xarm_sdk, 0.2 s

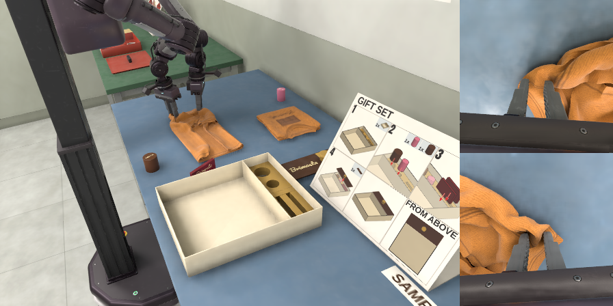R 275 139 27, 10 0 -99, -47 88 -4, 20. L 391 142 27, -7 0 -100, -42 -91 3, 20. Base. Camera 23 -1278 706, 27 80 -54, 92 -38 -9
right.set_servo_cartesian([275.0, 139.0, 26.6, -177.5, 5.3, -151.9])
right.set_gripper_position(152)
left.set_servo_cartesian([391.0, 142.3, 26.8, 178.2, 3.5, -24.9])
left.set_gripper_position(154)
base.move(0.0, 0.0, 0.0)

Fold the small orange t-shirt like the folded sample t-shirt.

right.set_servo_cartesian([274.8, 138.7, 26.2, -177.2, 5.4, -151.8])
right.set_gripper_position(173)
left.set_servo_cartesian([391.0, 142.4, 26.8, 178.2, 3.4, -24.9])
base.move(-0.1, -0.2, 0.0)
